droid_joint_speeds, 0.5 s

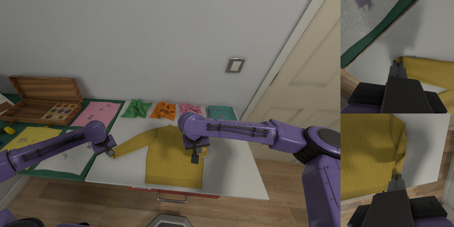R joints 91 30 86 114 -54 -127 119, 421 -91 935, 11 -27 -96, 15 -95 28, 4. L joints 69 80 91 115 -77 -87 104, 417 358 814, 1 0 -100, 66 -75 0, 4. Torso joints 737. Base. Head 6 46. Camera 129 7 1455, 69 7 -72, 10 -100 0

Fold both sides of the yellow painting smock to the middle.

[-0.21, -0.48, -0.05, -0.32, -0.23, -0.08, -0.25, 0.93, 0.00, 0.00, 0.00, 0.00, 0.00, 0.00, 0.00, 0.94, 0.000, 0.000, 0.000, 0.000, 0.00, 0.00]
